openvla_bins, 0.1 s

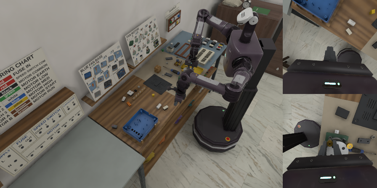R 439 -201 1844, -2 77 64, -92 -27 30, 20. L 253 74 1508, -14 67 72, 21 -69 69, 0. Base. Camera 1440, -6 -65 -76

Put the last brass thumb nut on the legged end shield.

128 129 129 128 128 128 0 128 128 128 128 128 128 0 128 128 128
